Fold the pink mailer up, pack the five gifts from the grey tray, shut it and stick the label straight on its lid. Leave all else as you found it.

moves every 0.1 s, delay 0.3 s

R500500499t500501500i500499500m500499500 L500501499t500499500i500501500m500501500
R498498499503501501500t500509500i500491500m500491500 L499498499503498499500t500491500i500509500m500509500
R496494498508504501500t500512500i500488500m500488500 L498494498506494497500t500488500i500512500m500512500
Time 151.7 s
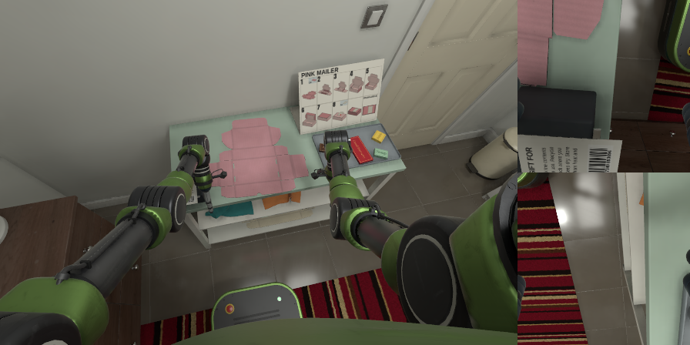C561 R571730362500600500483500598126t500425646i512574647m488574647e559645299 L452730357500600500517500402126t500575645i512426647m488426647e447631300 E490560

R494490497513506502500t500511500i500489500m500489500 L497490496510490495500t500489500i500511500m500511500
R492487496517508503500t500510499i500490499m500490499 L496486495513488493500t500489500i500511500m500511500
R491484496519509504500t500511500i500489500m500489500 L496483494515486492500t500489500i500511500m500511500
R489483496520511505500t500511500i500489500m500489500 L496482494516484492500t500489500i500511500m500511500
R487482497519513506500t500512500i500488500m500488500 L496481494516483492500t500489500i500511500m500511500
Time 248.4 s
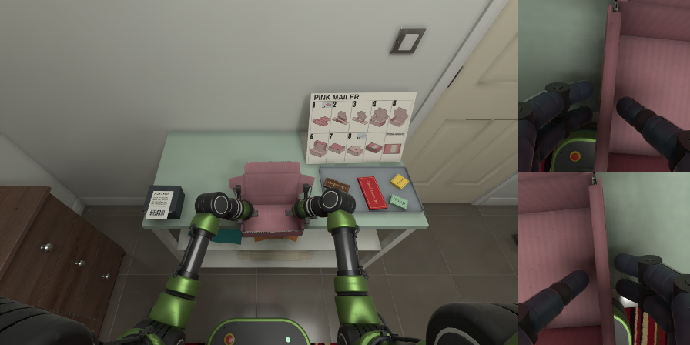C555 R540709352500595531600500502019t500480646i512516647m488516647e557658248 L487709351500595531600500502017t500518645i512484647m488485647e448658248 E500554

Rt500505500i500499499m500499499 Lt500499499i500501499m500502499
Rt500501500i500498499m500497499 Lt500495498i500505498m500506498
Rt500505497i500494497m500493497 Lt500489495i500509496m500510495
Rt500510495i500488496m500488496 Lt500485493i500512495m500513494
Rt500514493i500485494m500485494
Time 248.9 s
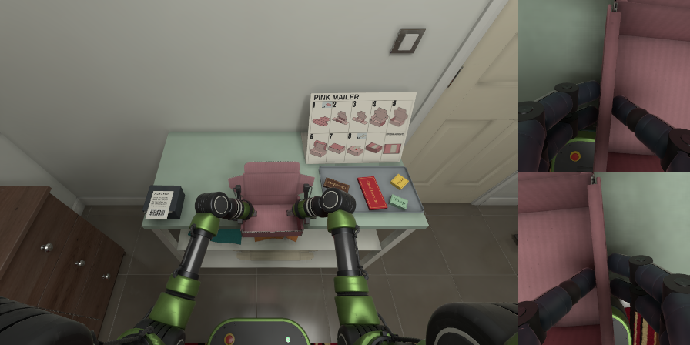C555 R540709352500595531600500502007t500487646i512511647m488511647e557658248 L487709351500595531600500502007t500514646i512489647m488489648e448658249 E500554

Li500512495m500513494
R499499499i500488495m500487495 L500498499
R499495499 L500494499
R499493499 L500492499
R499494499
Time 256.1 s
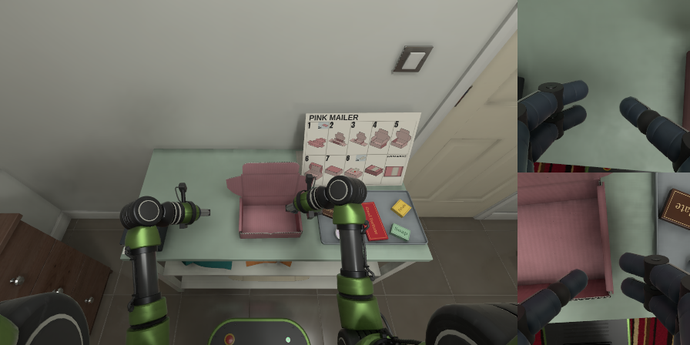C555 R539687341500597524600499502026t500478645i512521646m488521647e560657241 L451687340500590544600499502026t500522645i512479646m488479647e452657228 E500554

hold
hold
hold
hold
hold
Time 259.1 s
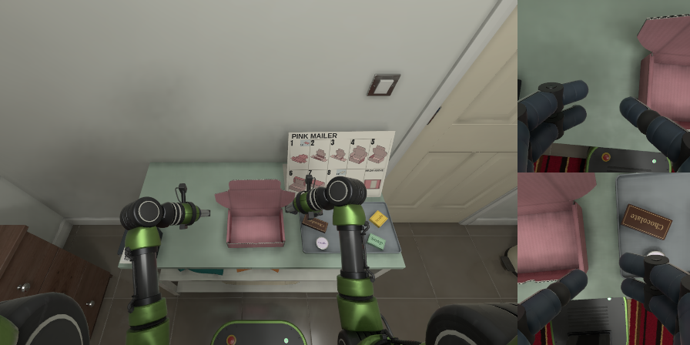C555 R538687341500597524600500502026t500478645i512521646m488521647e557657240 L450687339499590543600500502026t500522645i512479646m488479647e449657227 E500554

Rt500469503i500530503m500530503
Rt500442496i500555497m500554497
Rt500436486i500563487m500563487
Rt500447478i500554480m500553480
Rt500470482i500534482m500534482
Rm500517488
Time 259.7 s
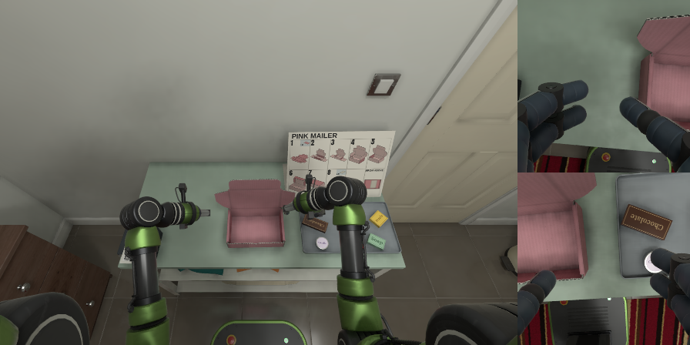C555 R538687341500597524600500502102t500438647i512558649m488558649e557657240 L450687339499590544600500502026t500522645i512479646m488479647e449657227 E500554

Rt500495496
Rt500501500i500500499m500500499
R508504499499505501500t500506504i500489506m500495503
R517509500498513502500m500494504
R526514500498519502500t500505504i500495503m500494504
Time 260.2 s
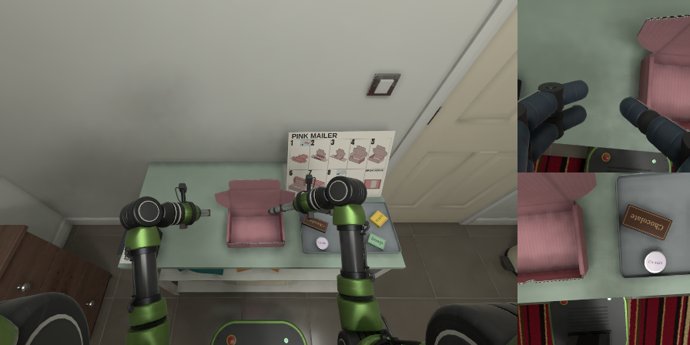C555 R538687341500597524600500502126t500399628i512602629m488602629e557657240 L450687339499590544600500502026t500522645i512479646m488479647e449657227 E500554

R530515501497523502500t500504503i500497501m500494503
R532516501497523502500
R532515501497524503500t500504502i500496502m500498501
R532516500498523503500t500501500i500500501m500499500
R531516500498523502500m500499501
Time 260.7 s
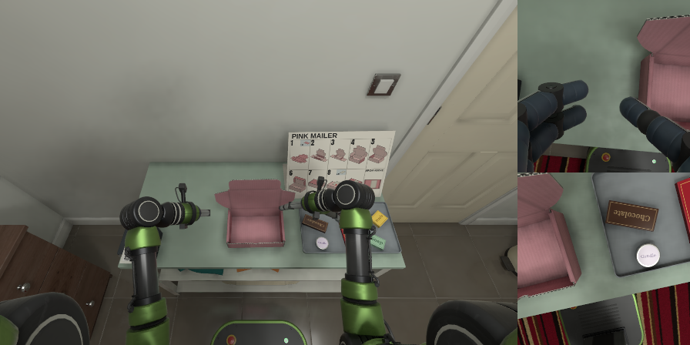C555 R546691341502598521598502481126t500407634i512592635m488593635e557657238 L450687339499590544600500502026t500522645i512479646m488479647e449657227 E500554

R531517501497523502500
R531517501497523502500
R531518502497523502500
R531519501497524502500
R531521502497524502500
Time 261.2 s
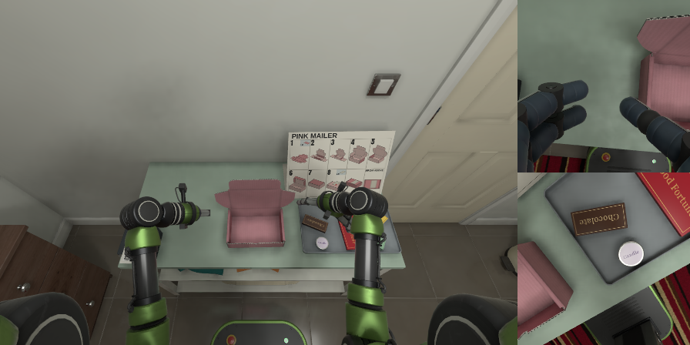C555 R559697342504599515586505449126t500408634i512591636m488591636e557657236 L450687339499590544600500502026t500522645i512479646m488479647e449657228 E500554

R531522502498523503500
R531523502498523503500
R531524502498523502500
R531525502497523502500
R531525502497523502500
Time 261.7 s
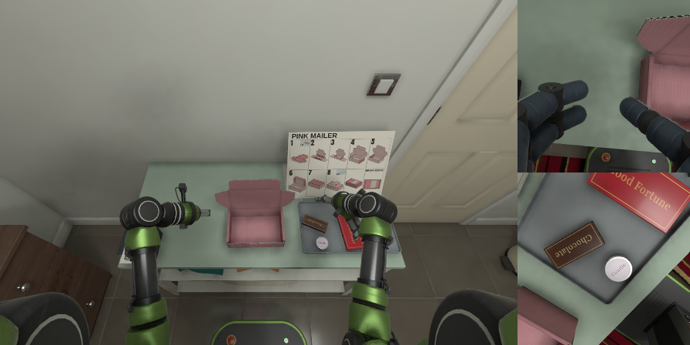C555 R572705343504599510564505423126t500408634i512591636m488591636e557657237 L450687339499590544600500502026t500522645i512479646m488479647e449657227 E500554

R531525502497523502500
R531525502497523502500
R530526502497523502500
R530525503497523502500
R523519502498518502500
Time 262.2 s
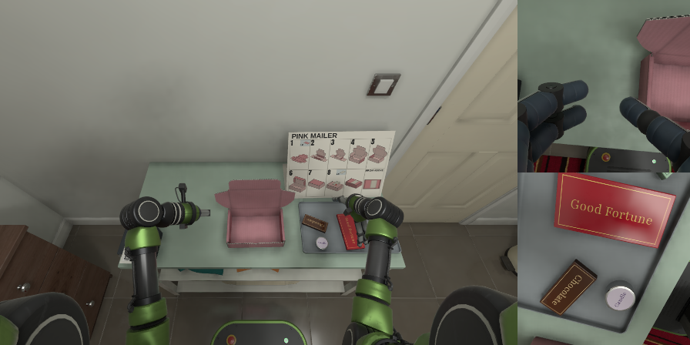C555 R585716345502600504535503406126t500408634i512591636m488591636e559657240 L450687339499590544600500502026t500522645i512479646m488479647e449657227 E500554

R514511500
R505504499500504500500
R501501498
hold
hold
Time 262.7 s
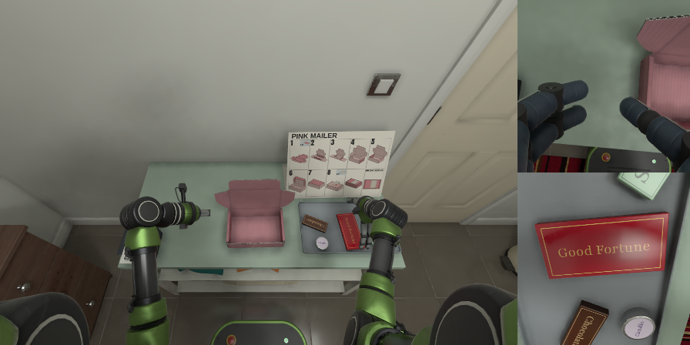C555 R594724346499600500510500400126t500408634i512591636m488591636e561657246 L450687339499590544600500502026t500522645i512479646m488479647e449657227 E500554

R500523502t500500501i500497502
R500544505t500502502i500494503m500497502
R500553505i500497502
R500543504t500504502i500496502m500496502
R499526503t500501501i500501500m500499501
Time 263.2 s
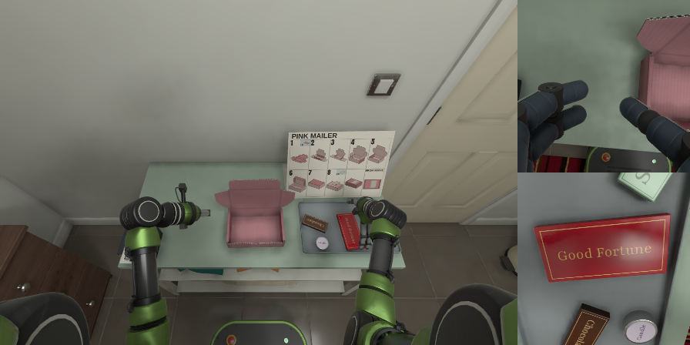C555 R595727347500600500509500400126t500408635i512590637m488590636e561657246 L450687339499590544600500502026t500522645i512479646m488479647e449657228 E500554

R499512504
R499503506i500501499
R499501507
Ri500497501
Rm500497502
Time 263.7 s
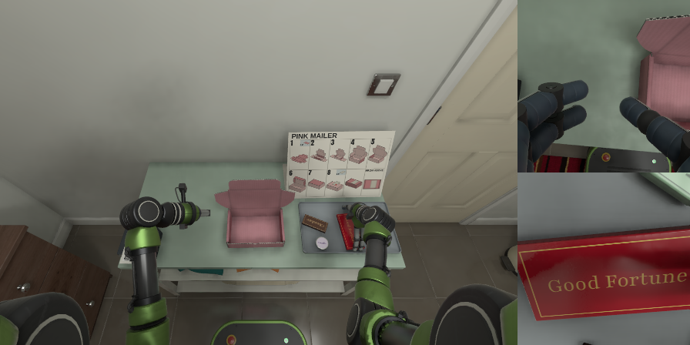C555 R595741349500600499509499400126t500411637i512590637m488590637e564656252 L450687339499590544600500502026t500522645i512479646m488479647e449657227 E500554

R500502497i500497502
R500502493i500497502m500496502
R500503493
R500504495i500501500m500499500
Rm500501499
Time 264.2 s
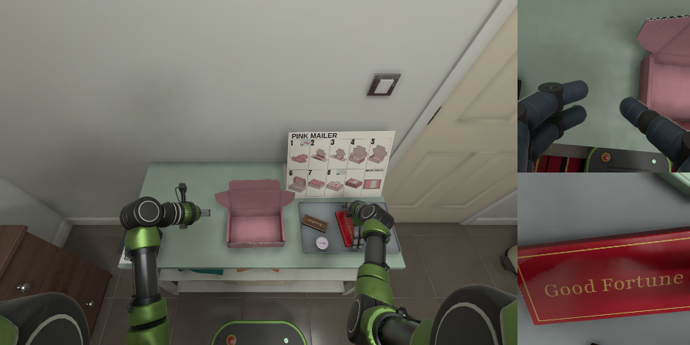C555 R594741350500600499509499400126t500410637i512588638m488588638e564655254 L450687339499590544600500502026t500522645i512479646m488479647e449657227 E500554

Rm500502499
hold
hold
R500500498
hold
hold
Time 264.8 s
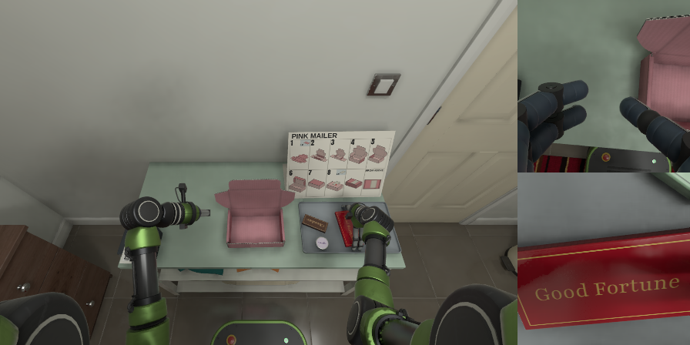C555 R594742349500600500509500400126t500410637i512589638m488588638e564656253 L450687339499590544600500502026t500522645i512479646m488479647e449657227 E500554

R500501498
Rt500506504i500494504m500496503
Rt500513508i500486508m500488507
Rm500488508
R500501498t500504502i500496502m500497501
Rt500511504i500492503m500494502
Rt500519507i500487505m500488504
R500501498t500521508i500484506m500486506
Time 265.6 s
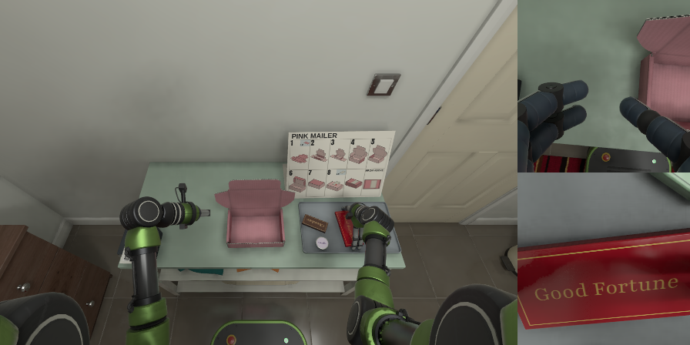C555 R595742350500600500509500400126t500416641i512583642m488584641e564656253 L450687339499590544600500502026t500522645i512479646m488479647e449657227 E500554

R500495498m500485506
R500488498i500484506
R500477498
R500470499
R500475498
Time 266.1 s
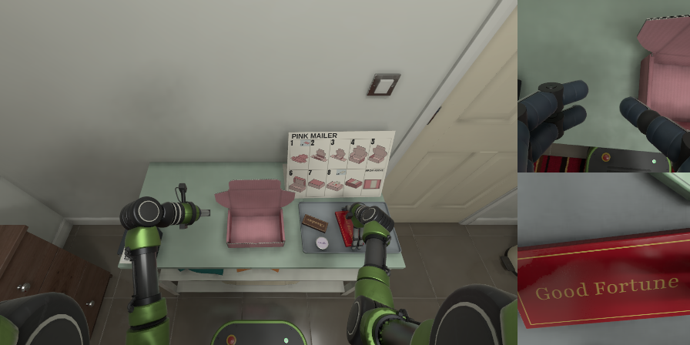C555 R595742349500600500509500400126t500418641i512583641m488583641e564656253 L450687339499590544600500502026t500522645i512479646m488479647e449657227 E500554

hold
hold
R500500499
hold
hold
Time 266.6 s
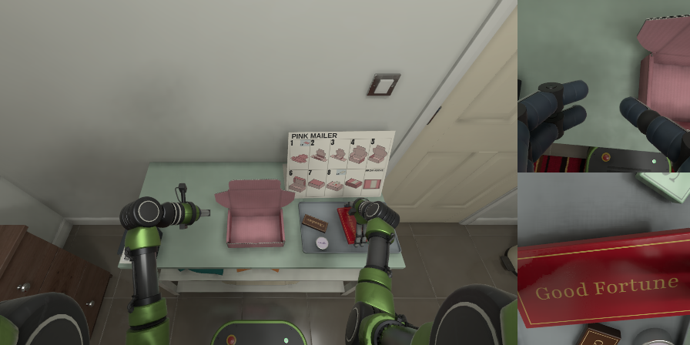C555 R595733349500600500509500400126t500418641i512582641m488583641e563656250 L450687339499590544600500502026t500522645i512479646m488479647e449657227 E500554

hold
R492488497501492499500
R485477496501484499500
R478472494501478499500
R476475493501477499500
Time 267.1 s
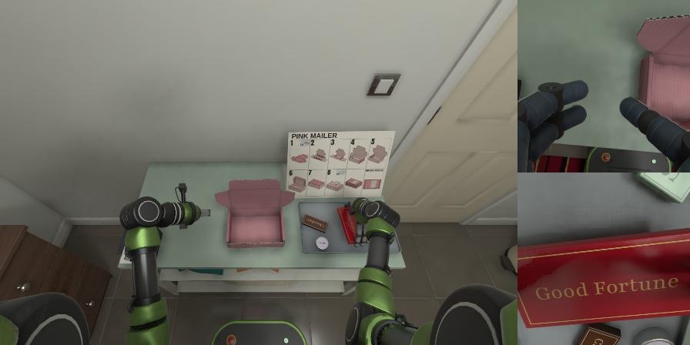C555 R594732349500600500510500400126t500418641i512582641m488583641e563656250 L450687339499590544600500502026t500522645i512479646m488479647e449657227 E500554

R474482493501476499500
R474487493501476500500
R474492493501476500500
R474494493501477500500
R473495493501477499500
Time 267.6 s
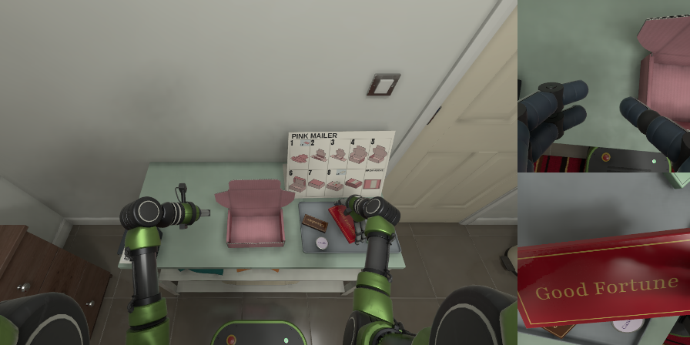C555 R586722348502600502539501408126t500418641i512582641m488583641e561657246 L450687339499590544600500502026t500522645i512479646m488479647e449657227 E500554

R473495493501477499500
R473495493501476499500
R473495493501476500500
R471496493501476500500
R468497493501476500500
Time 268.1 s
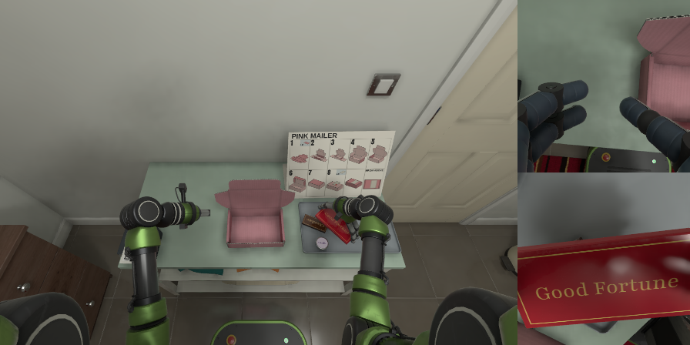C555 R574720345502600504568501427126t500418641i512582641m488583641e559657243 L450687339499590544600500502026t500522645i512479646m488479647e449657227 E500554

R462497494501477499500
R455497495501477499500
R446499496501479499500
R440500498501480500500
R435501499500482500500
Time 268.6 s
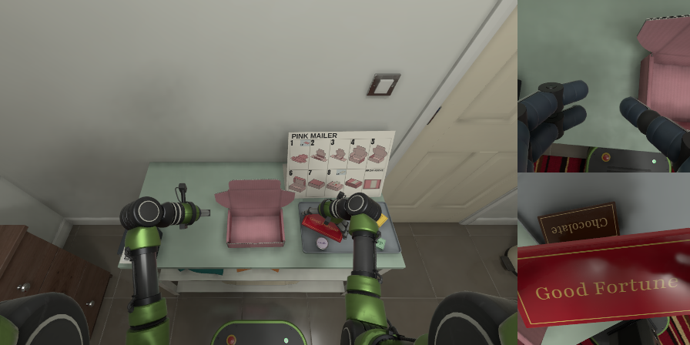C555 R561718343502600506589501454126t500418641i512582641m488583641e559657242 L450687339499590544600500502026t500522645i512479646m488479647e449657227 E500554

R434502500500483500500
R433502500501484500500
R433502500501484500500
R433502501501484500500
R433504501501485500500
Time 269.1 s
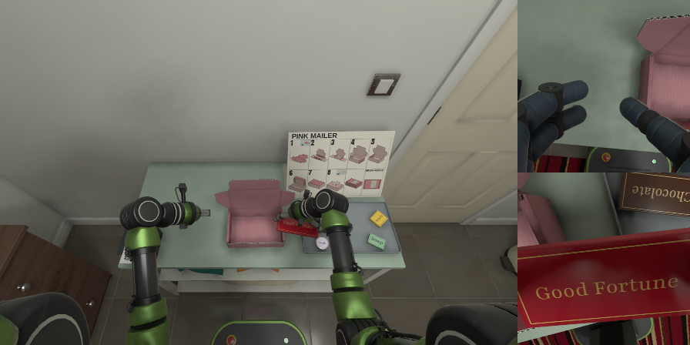C555 R536718343502600507598500480126t500418641i512582641m488583641e557657244 L450687339499590544600500502026t500522645i512479646m488479647e449657227 E500554

R434507502501489501500t500518506i500484506m500485506
R438510501
R456509500
R476505499
R493502499
